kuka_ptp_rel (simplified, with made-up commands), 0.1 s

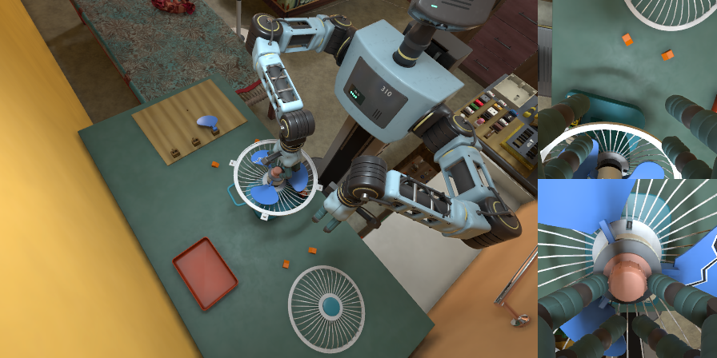R joints 102 16 -96 92 101 -87 166, 444 3 246, 0 0 -100, -2 -100 1, 27, tips 18 -21 131, 19 22 131, -19 11 131, -19 -8 131. L joints 105 50 -86 101 102 -103 -117, 464 211 329, 0 0 -100, 99 17 0, 55, tips 19 35 131, 19 -36 131, -19 -36 131, -19 36 131. Torso joints 717. Base. Camera 781 246 971, -34 -29 -89, -80 59 11

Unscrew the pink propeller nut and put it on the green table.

R: GRIP(26.4)
R: SET_middle({middle_x 0.0, middle_y -1.1, middle_z 0.0})
L: GRIP(55.0)
